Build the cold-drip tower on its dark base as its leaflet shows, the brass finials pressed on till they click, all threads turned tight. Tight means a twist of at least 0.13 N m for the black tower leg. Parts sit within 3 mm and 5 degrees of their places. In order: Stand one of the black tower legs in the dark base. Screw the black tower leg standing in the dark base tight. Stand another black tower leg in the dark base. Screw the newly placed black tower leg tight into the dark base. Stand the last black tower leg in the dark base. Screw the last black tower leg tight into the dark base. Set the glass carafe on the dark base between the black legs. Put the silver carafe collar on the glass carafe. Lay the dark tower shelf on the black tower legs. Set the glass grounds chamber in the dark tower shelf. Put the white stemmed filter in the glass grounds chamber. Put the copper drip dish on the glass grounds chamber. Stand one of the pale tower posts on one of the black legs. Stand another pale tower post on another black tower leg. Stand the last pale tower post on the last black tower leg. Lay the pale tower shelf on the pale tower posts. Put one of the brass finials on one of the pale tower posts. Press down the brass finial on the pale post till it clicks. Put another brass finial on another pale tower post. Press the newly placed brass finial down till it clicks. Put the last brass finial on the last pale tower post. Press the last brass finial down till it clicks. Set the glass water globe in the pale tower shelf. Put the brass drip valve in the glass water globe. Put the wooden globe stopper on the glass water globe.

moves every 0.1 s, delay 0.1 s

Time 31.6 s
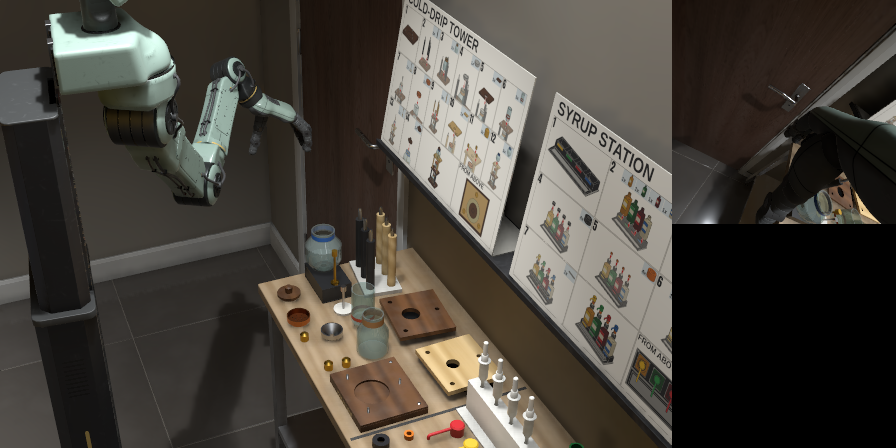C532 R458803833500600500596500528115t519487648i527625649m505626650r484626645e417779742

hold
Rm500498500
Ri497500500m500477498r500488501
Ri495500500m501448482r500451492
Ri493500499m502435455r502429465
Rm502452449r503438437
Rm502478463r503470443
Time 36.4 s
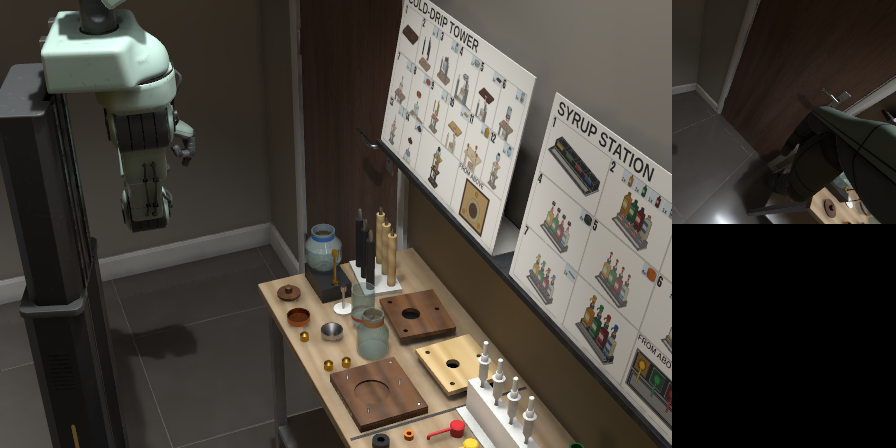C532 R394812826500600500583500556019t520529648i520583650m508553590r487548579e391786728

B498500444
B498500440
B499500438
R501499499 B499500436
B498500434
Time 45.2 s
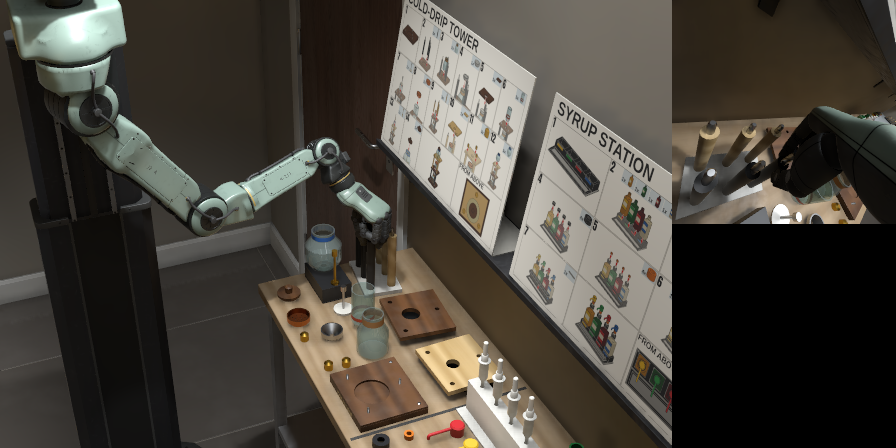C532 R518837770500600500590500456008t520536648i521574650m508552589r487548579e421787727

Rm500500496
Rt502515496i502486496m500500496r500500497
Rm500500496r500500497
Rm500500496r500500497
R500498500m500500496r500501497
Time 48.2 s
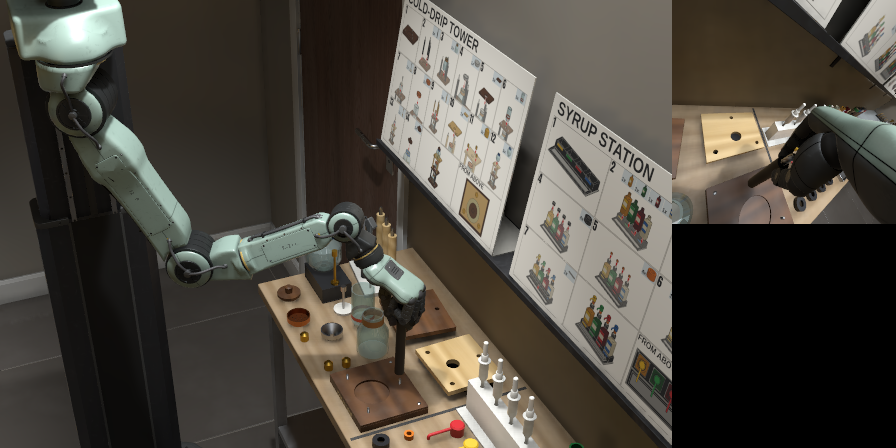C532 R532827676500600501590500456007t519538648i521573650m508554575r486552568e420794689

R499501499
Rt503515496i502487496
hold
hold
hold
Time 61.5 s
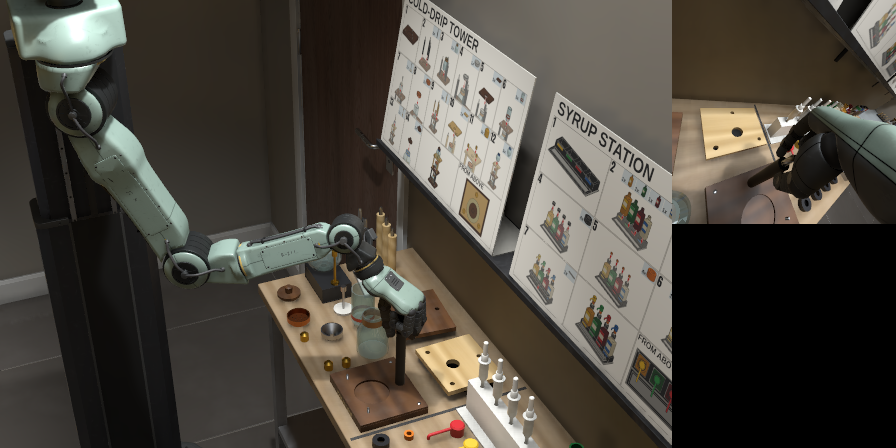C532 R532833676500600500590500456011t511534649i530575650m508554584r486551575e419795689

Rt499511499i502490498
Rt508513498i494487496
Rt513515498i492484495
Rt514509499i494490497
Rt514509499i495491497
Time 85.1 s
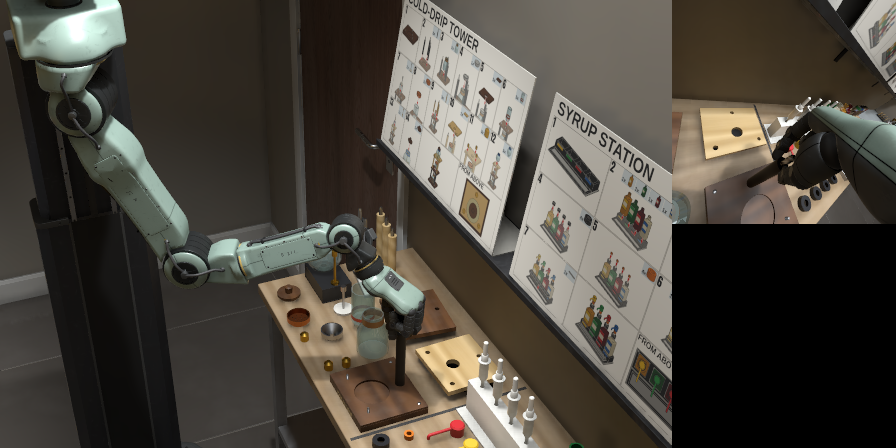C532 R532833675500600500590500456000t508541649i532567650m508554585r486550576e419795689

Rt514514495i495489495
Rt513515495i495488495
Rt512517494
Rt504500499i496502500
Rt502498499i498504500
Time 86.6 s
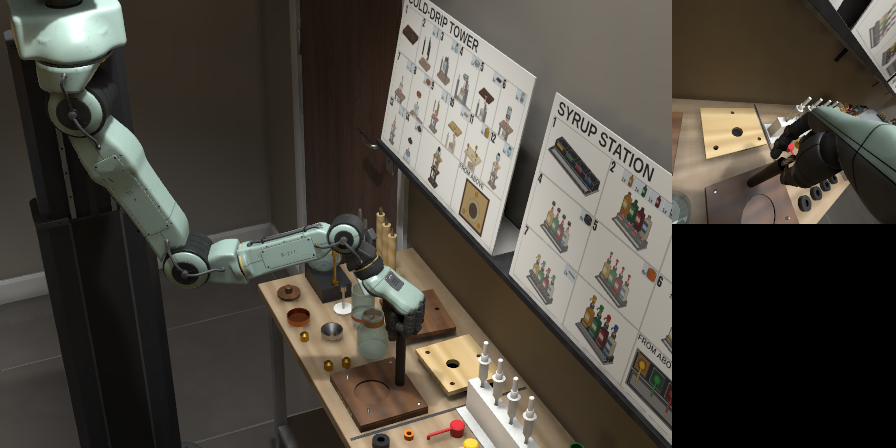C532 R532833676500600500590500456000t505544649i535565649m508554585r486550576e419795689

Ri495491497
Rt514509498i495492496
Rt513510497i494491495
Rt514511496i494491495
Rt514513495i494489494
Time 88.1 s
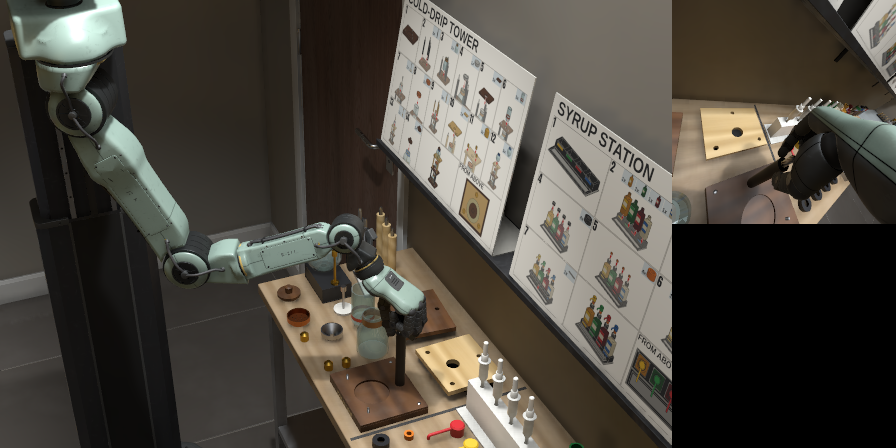C532 R532833676500600500590500456013t514533648i526577650m508554585r486550576e419795689

Rt496510500i504491499
Rt506513499i496488497
Rt513515498i492485495
Rt515510499i494490497
Ri495491497
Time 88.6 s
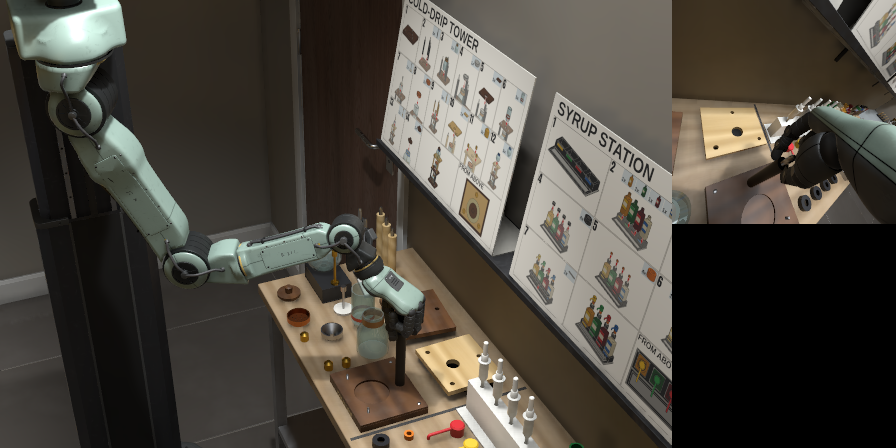C532 R532833676500600500590500456000t505544648i534565649m508554585r486550576e419795689

Rt514509498
Rt513510497i495491495
Rt513511496i494490495
Rt514512496i494490495
Rt513514495i494489495
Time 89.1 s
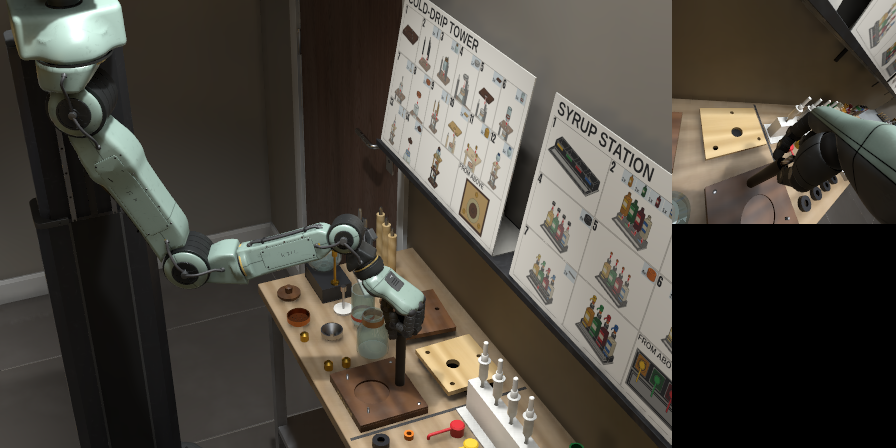C532 R532833675500600500590500456002t510540649i530568649m508554585r486550576e419795689

Rt513516495
hold
Rt503500499i497502500
Rt501497499i498505500
Rt500495499i499506500
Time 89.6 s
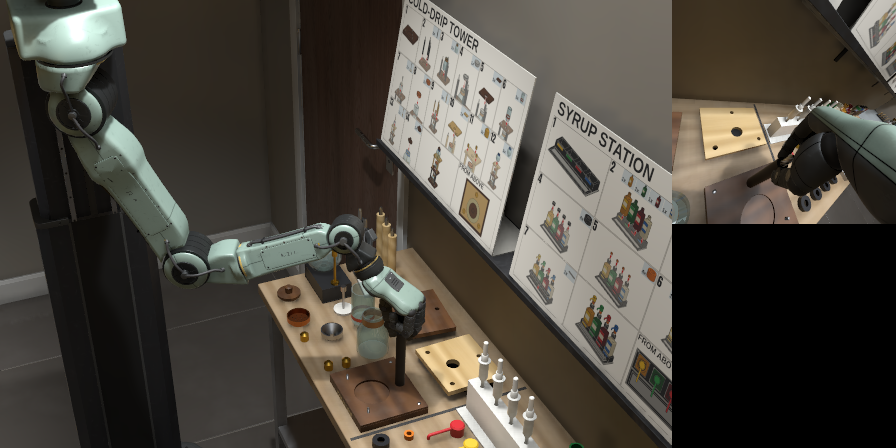C532 R532833675500600500590500456007t519537649i522572650m508554585r486550576e419795689

Rt497497500i503504500
Rt491500500i509500500
Rt486505500i513495500
Rt486509500i513492500
Rt492509500i507492500
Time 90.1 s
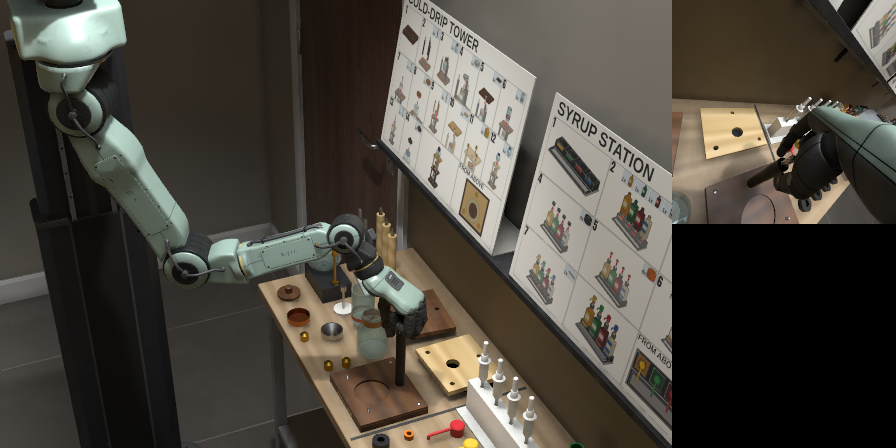C532 R532833676500600500590500456012t511534648i530576650m508554585r486550576e419795689

Rt502511499i499489498
Rt511514498i494486496
Rt513515498i493485495
Rt514509499i495491497
hold
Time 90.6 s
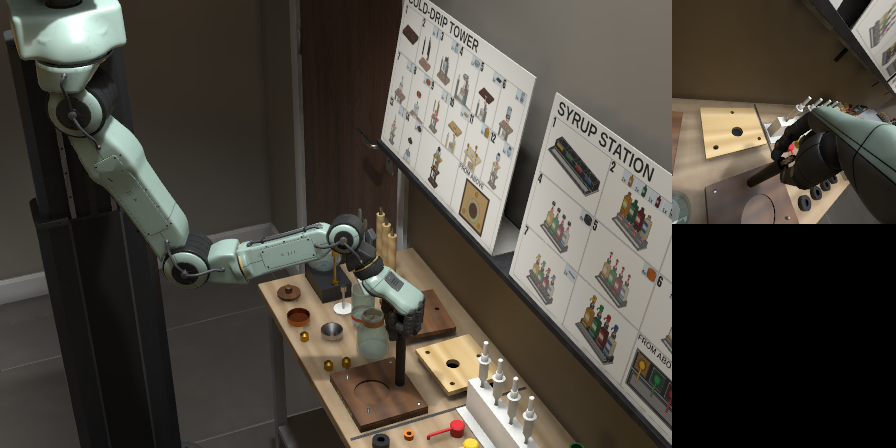C532 R532833676500600500590500456000t506544648i534565649m508554585r486550576e419795689

Rt514509498i494491496
Rt514511497i494491495
Rt515512496i494490495
Rt514513496i495489495
Rt513515495i495488495
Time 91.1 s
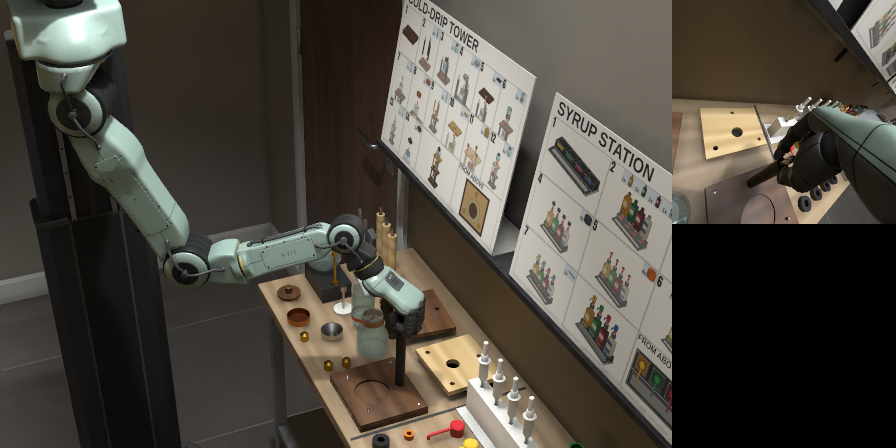C532 R532833676500600500590500456002t511540649i529569650m508554585r486550576e419795689

Rt512516495
Rt511517494
Rt503498499i498504500
Rt501496499i499506500
Rt498496500i501506500
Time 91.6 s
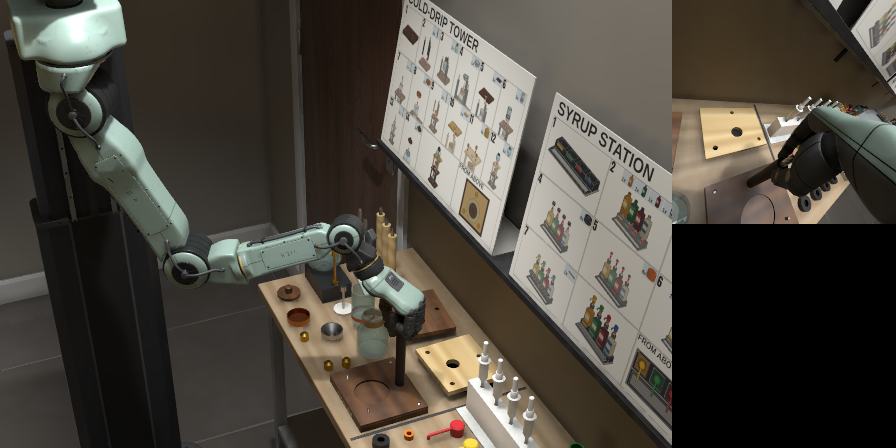C532 R532834675500600500590500456008t519536649i522572650m508554585r486550576e419795689

Rt493498500i506502500
Rt488503500i512498500
Rt485507500i514493500
Rt489509500i510492500
Rt498510500i502490499
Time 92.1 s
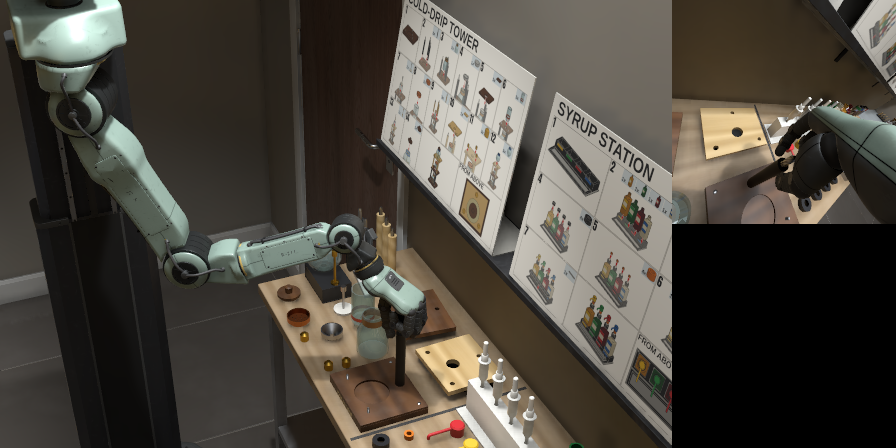C532 R532833676500600500590500456010t508536648i533575650m508554585r486550576e419795689

Rt508513499i495487497
Rt513515498i492485495
Rt514509499i494491497
hold
Rt514509498
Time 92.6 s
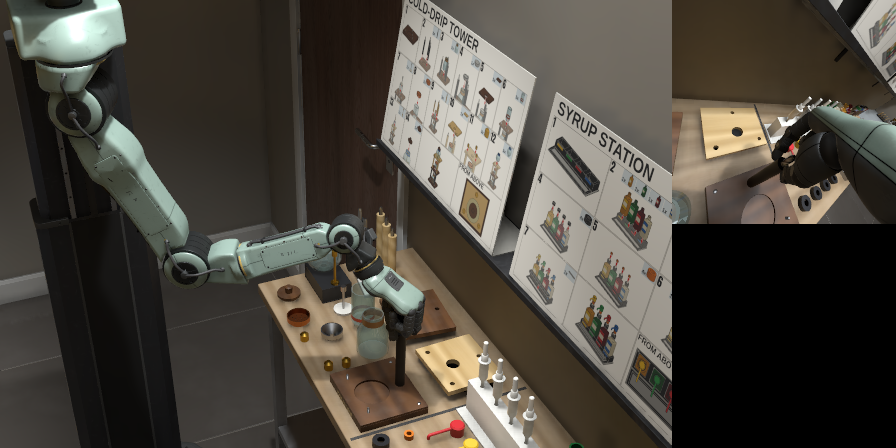C532 R532833676500600500590500456000t506543649i533566649m508554585r486550576e419795689

Rt514511497i496490495
Rt514512496i495490495
Rt514513495i494489494
Rt514515495i494489495
Rt513516495
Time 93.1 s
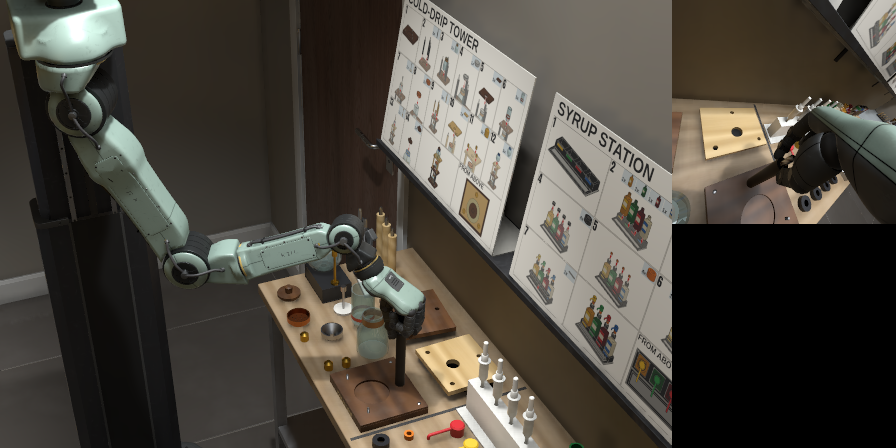C532 R532834675500600500590500456004t512539649i528569650m508554585r486550576e419795689

Ri498487495
Rt503499499i497503500
Rt502496499i498505500
Rt501495499i500506500
Rt497497500i504503500
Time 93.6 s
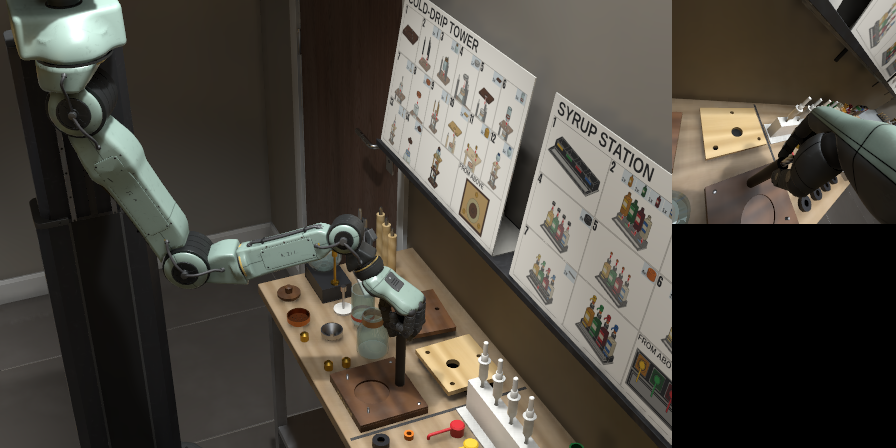C532 R532834676500600500590500456010t519535648i521574650m508554585r486550576e419795689

Rt490501500i510500500
Rt485506500i513495500
Rt486509500i512492500
Rt494510500i506491499
Rt504512500i498488498
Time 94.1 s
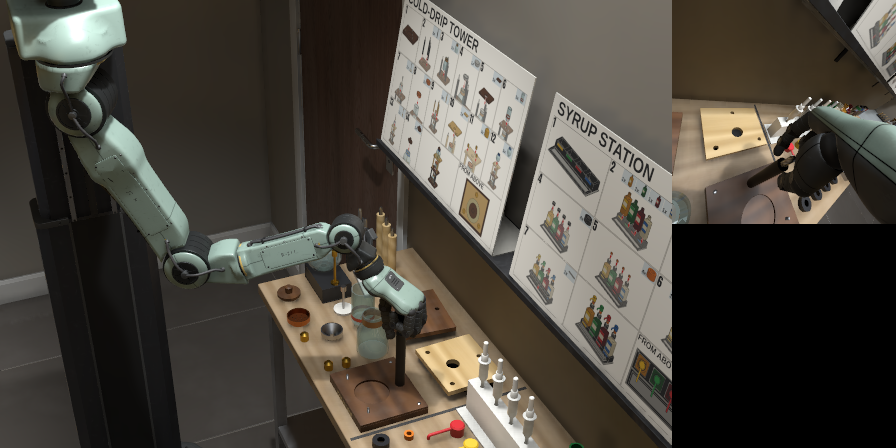C532 R532833676500600500590500456007t505537648i535573650m508554585r486550576e419795689

Rt512515499i493485496
Rt515510499
Ri495492497
Rt513508498i495492496
Rt512510497i494491495
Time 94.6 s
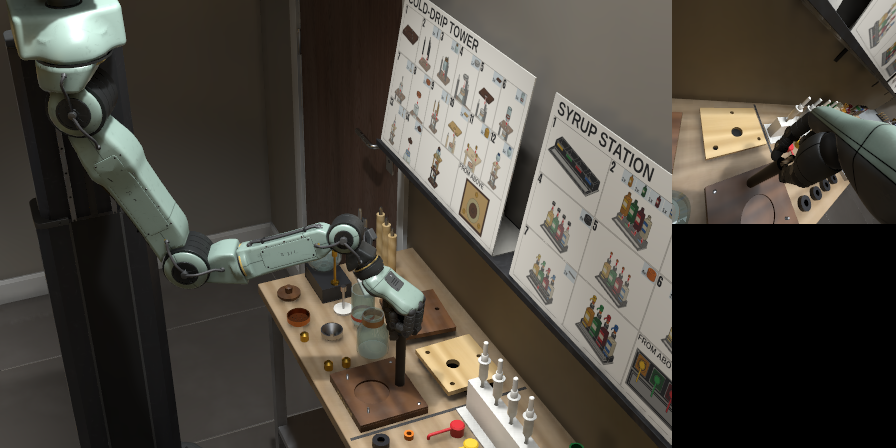C532 R532833675500600500590500456000t508543649i534565649m508554585r486550576e419795689

Rt513511496i494491495
Rt514512496i494490495
Rt514514495i495489495
Rt513515495i495488495
Rt513516495
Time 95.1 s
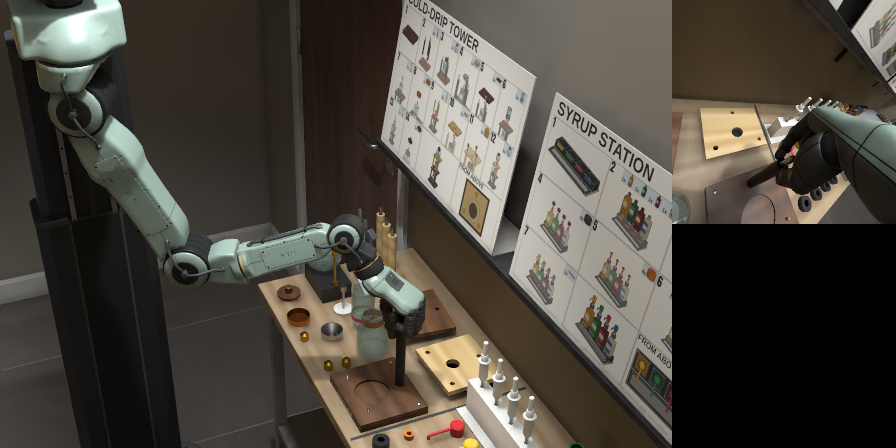C532 R532834676500600500590500456004t512538649i527570649m508554585r486550576e419795689

Rt507499500i496503500
Rt506497500i498505500
Rt504495500i499507501
Rt499497499i502504500
Rt492499500i507501500
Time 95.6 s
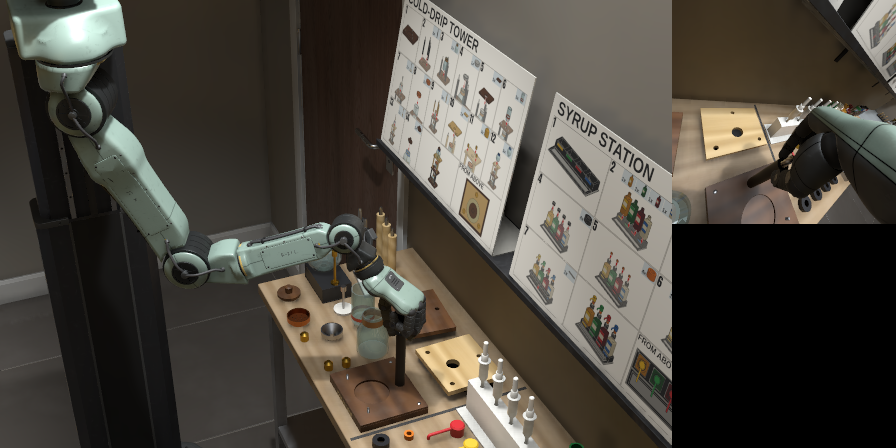C532 R532833676500600500590500456011t519535649i521576650m508554585r486550576e419795689

Rt487504500i513496500
Rt485508500i514493500
Rt491509500i509492500
Rt500511499i500490498
Rt509514499i494486497
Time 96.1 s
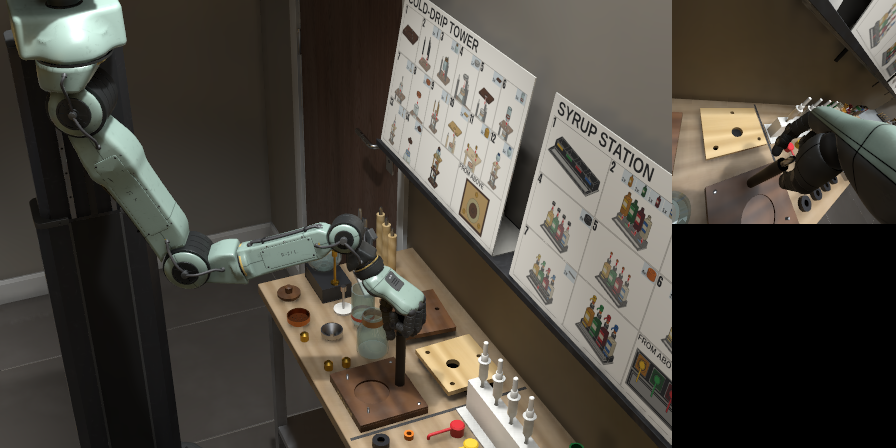C532 R532833676500600500590500456005t503539649i537571650m508554585r486550576e419795689

Rt513515498i492485495
Rt514509499i495491497
Ri495491496
Rt514509498i495491496
Rt515510497i494491495
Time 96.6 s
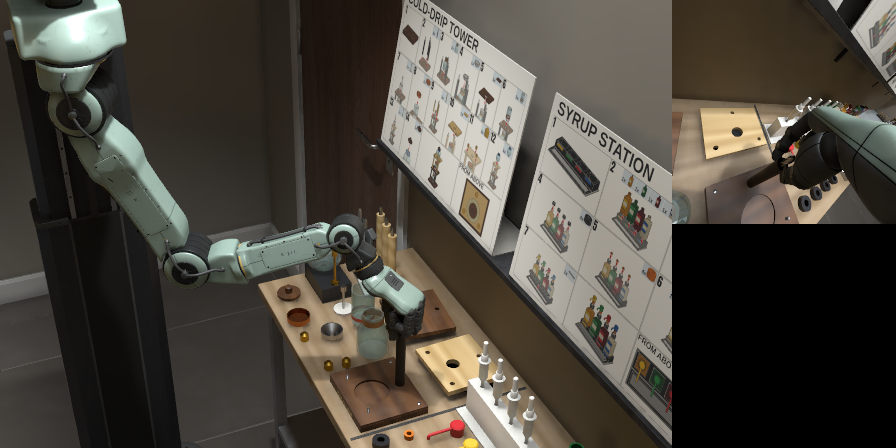C532 R532833676500600500590500456000t506543648i532566649m508554585r486550576e419795689

Rt516511497
Rt518512496i495491495
Ri495490495
Rt518513496
Rt518514496
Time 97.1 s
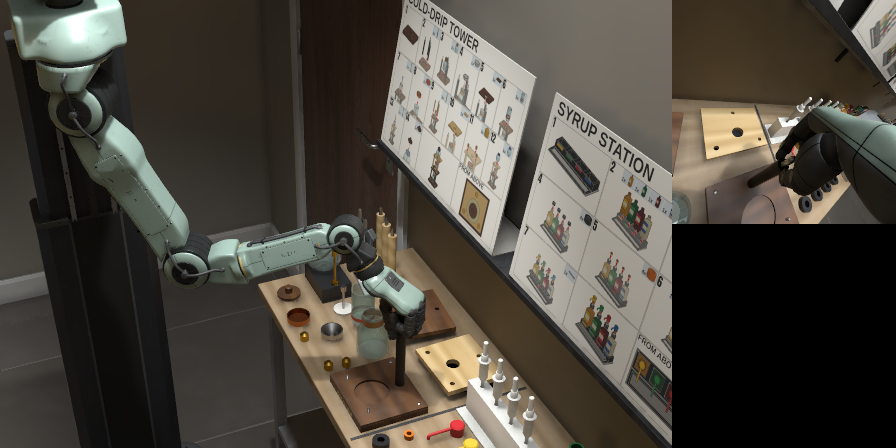C532 R532834675500600500590500456003t508540647i525570649m508554585r486550576e419795689

Rt510496501i497504501
Rt508493501i498507501
Ri500507501
Rt498497500i505503500
Rt490502500i511498500
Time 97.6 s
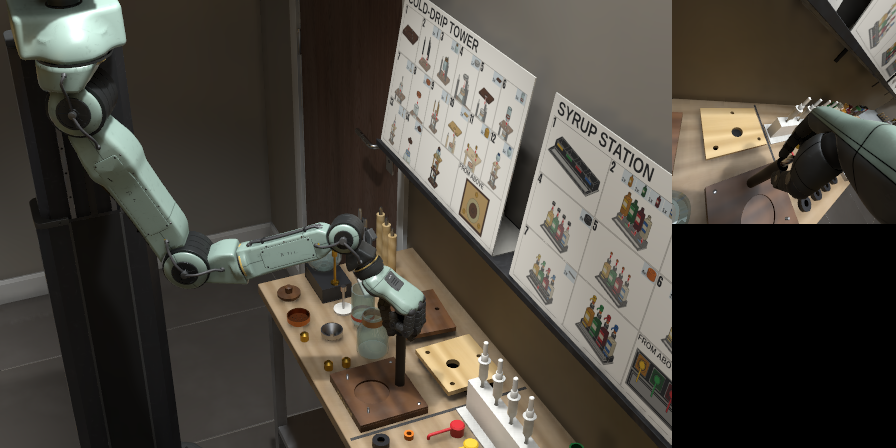C532 R532833676500600500590500456013t519533648i522577650m508554585r486550576e419795689

Rt485506500i514494500
Rt487508500i512492500
Rt496510500i504491499
Rt506513499i496488497
Rt513515498i492485495
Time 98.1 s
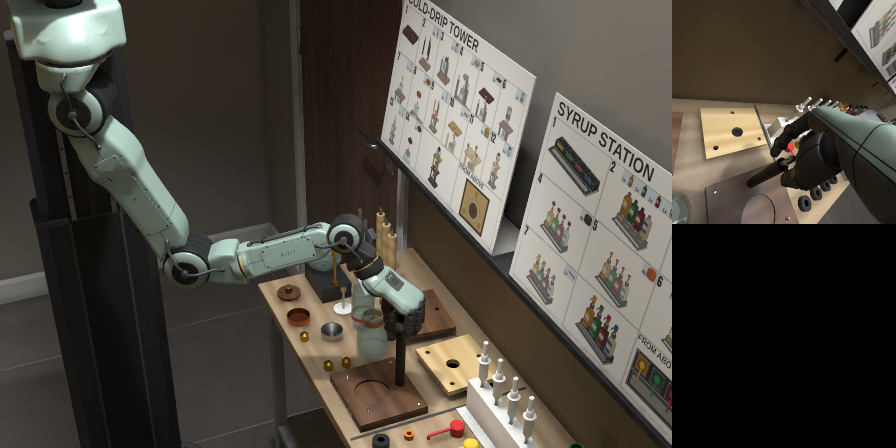C532 R532833676500600500590500456000t503542649i537568650m508554585r486550576e419795689

Rt515510499i494490496
hold
Rt514509498i495491496
Rt514510498i494491496
Rt516510497
Rt516511496i494491495
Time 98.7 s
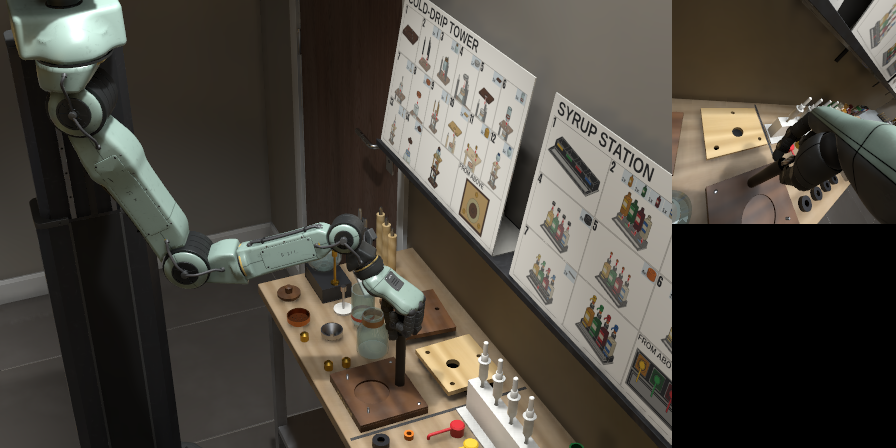C532 R532834676500600500590500456000t506542648i531566649m508554585r486550576e419795689

Rt518512496i495491495
Ri495489495
Rt514516495
Rt507516495i498488496
Rt503509497i499495498
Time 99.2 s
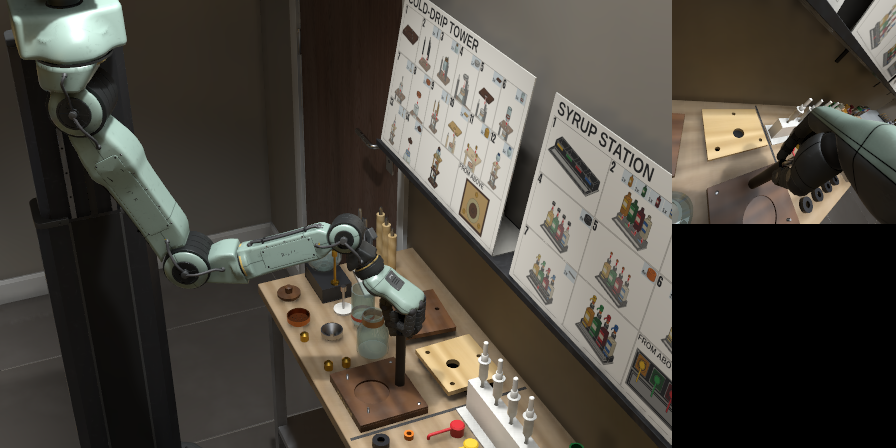C532 R532833676500600501590500457005t520538649i523570649m508554585r486550576e419795689

Rt500498499i499505500
Rt500495499i499508500
hold
Rt499497500
hold
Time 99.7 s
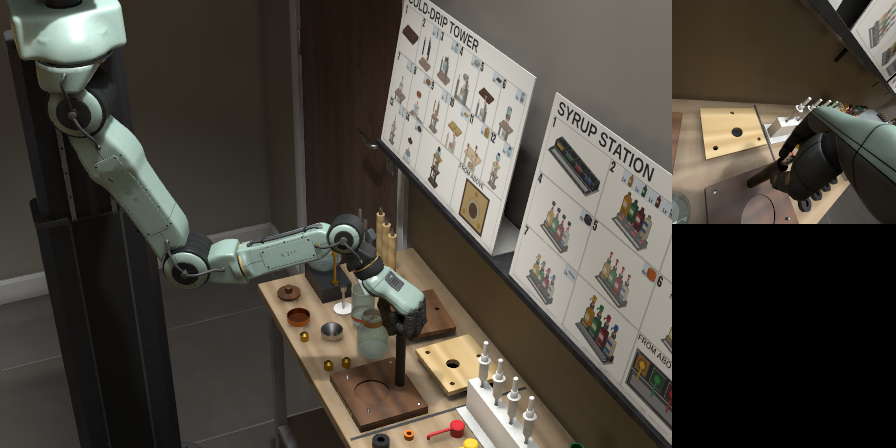C532 R532833675500600500590500456014t520533648i522578649m508554585r486550576e419795689

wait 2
Rt500501501i499501501m500500502r500499502
Rr500498503
Rt500498500i498503500m499500502r500499503
R500493500t500496500i499504500m499500502
R500485500
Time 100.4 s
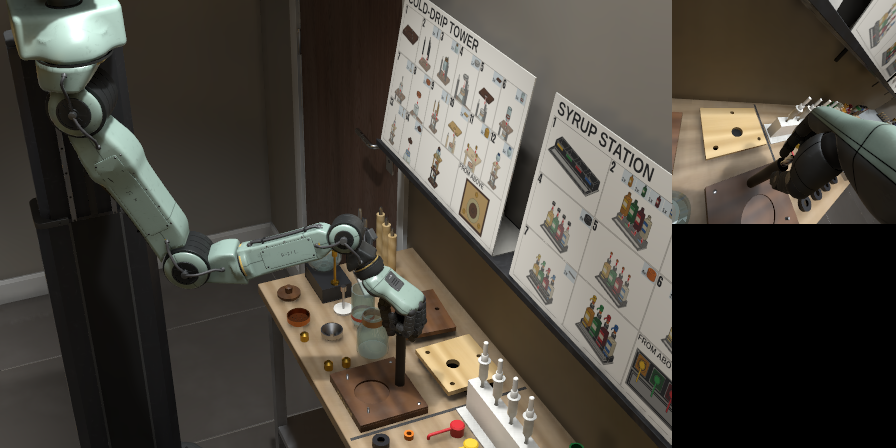C532 R532833676500600500590500456016t519532649i520580650m508554587r487548579e419795689

R500478500t500498500m500499501
R500475500m500499501
R500476500
R500479501
R500484510
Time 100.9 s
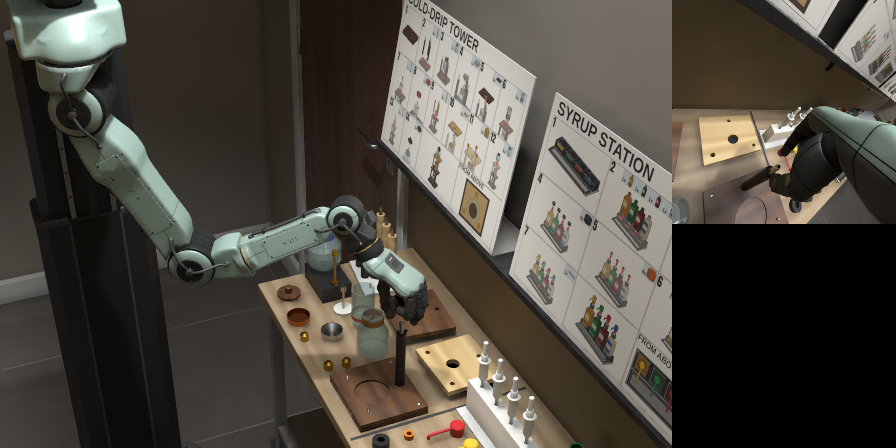C532 R532821676500600500590500456020t519529649i520583650m508553589r486549580e422793689

R499489522
R498492535
R496493545
R494494551499500501500
R493495552
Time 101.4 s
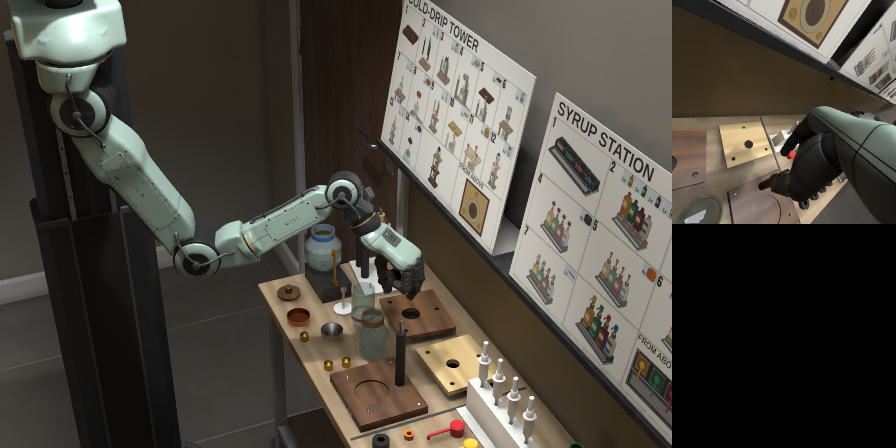C532 R531816693500600500590500456020t519529649i520583650m508553589r486549580e423793694

R491497552
R490498551
R489499552499500501500
R489500552
R488501552
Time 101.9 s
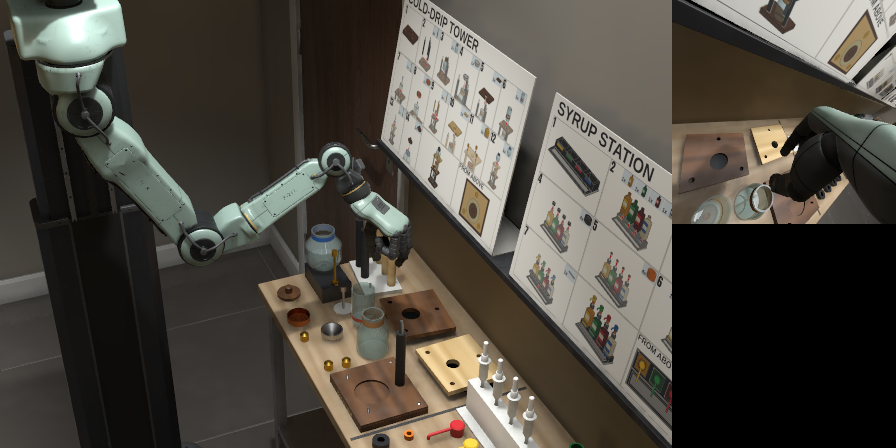C532 R525814722499600498590500456020t519529649i520583650m508553589r486549580e422792706

R488502551
R489503551500499500500
R489504551
R489505551
R490505551501500500500
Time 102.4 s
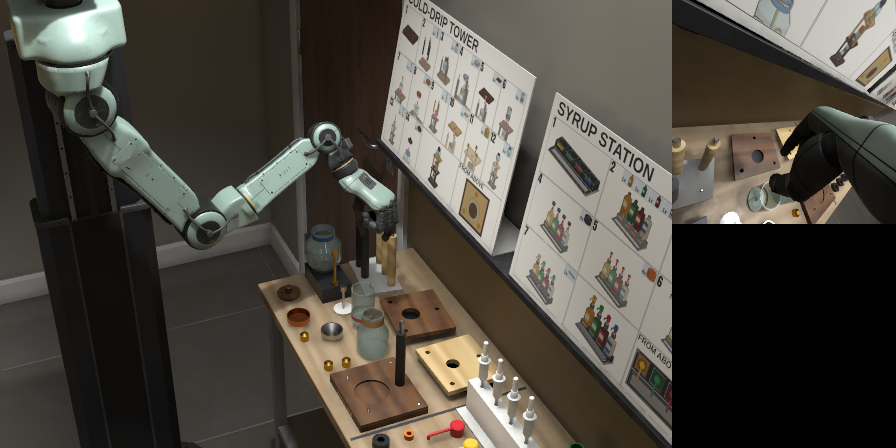C532 R519816751499600497590500456020t519529649i520583650m508553589r486549580e421790718

R491506550
R493507550
R495508543502500500500
R497509535
R498509524
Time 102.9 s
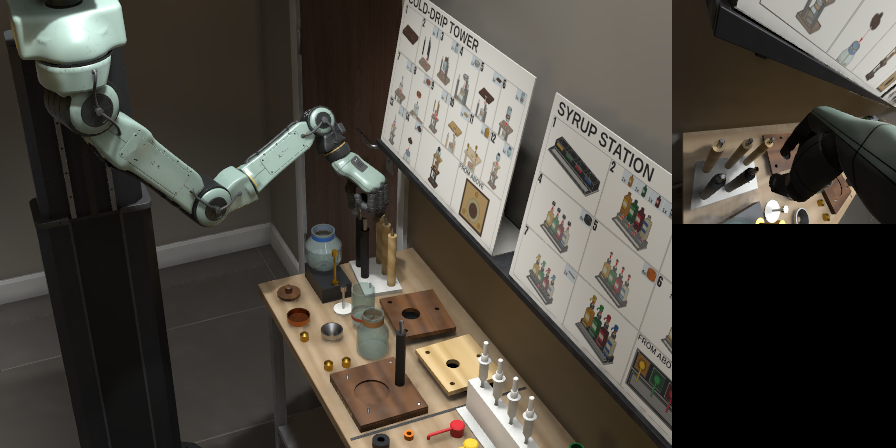C532 R515820777499600499590500456020t519529649i520583650m508553589r486549580e422784732

R499508514501499499500
R499505506
hold
R500500500
hold
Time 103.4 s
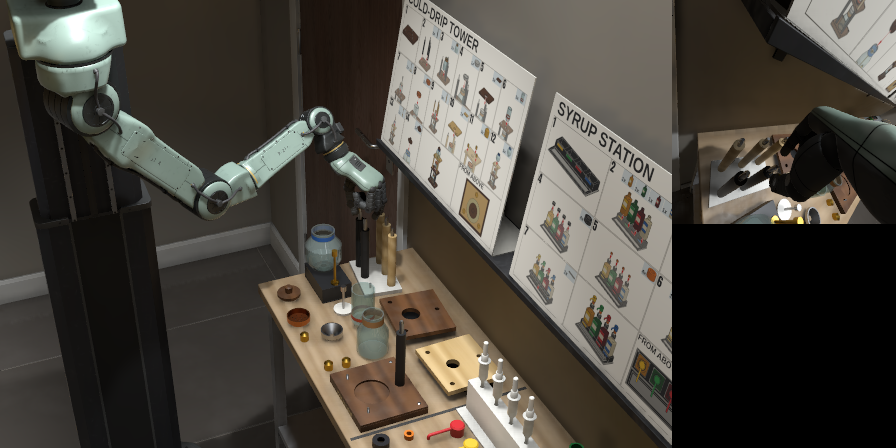C532 R514823783500600500590500457020t519529649i520583650m508553589r486549580e423782735

hold
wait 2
R500506500
R501513500
R501517499
R500518500
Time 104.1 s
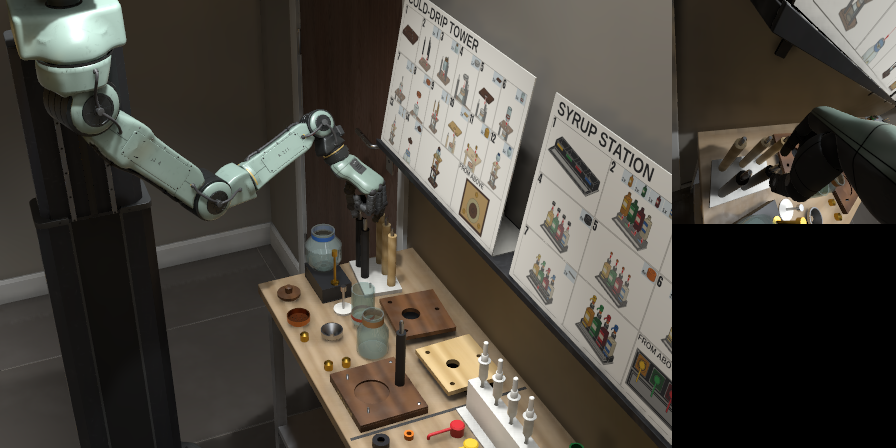C532 R515826783500600500590500456020t519529649i520583650m508553589r486549580e423782735

R500518500
R500517500
R500515500
R499511500
R500505500
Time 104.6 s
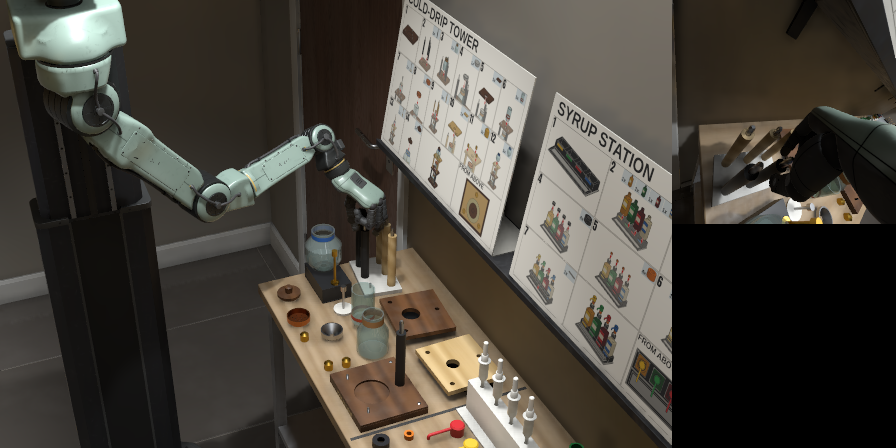C532 R515836783500600499590500456020t519529649i520583650m508553589r486549580e422782734

hold
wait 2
Rt500502500i500497500
Rt500505500i500494500
hold
Rt500504500i500494500
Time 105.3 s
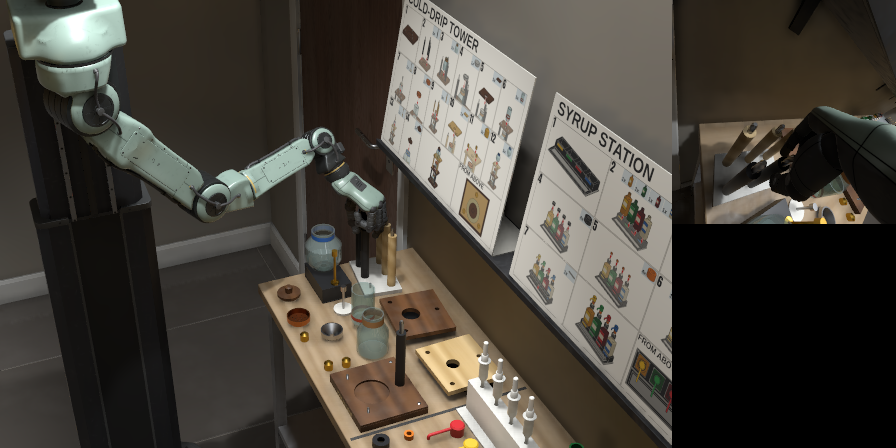C532 R515837783500600500590500457017t519531649i520581650m508553589r486549580e422783734

Rt500504500i501494500
Rt500504500i501494500
Rt500504500i501494500
Rt500502499i500496498
Rt501508498i501491497m500500497r500500497
